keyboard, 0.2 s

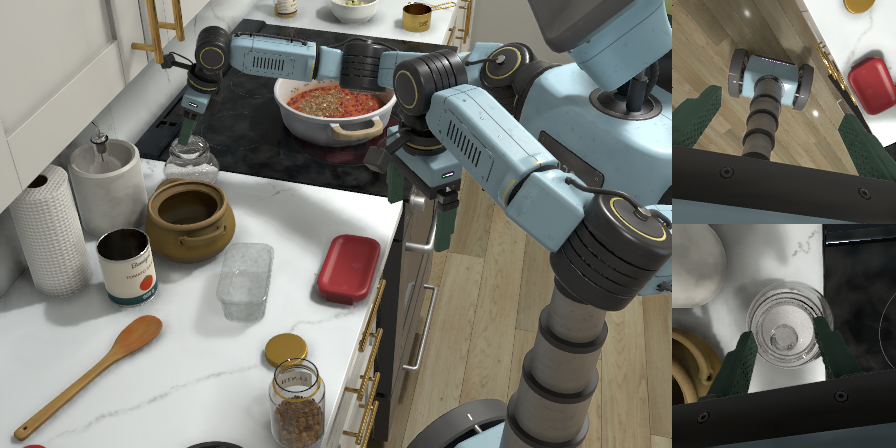R -311 878 1407, -36 93 4, 11 0 99, 53. L 116 664 844, 0 100 0, -46 0 89, 110. Camera 1007, 0 63 78, 100 0 0

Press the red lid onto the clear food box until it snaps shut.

R> d12 r27 s4 z40
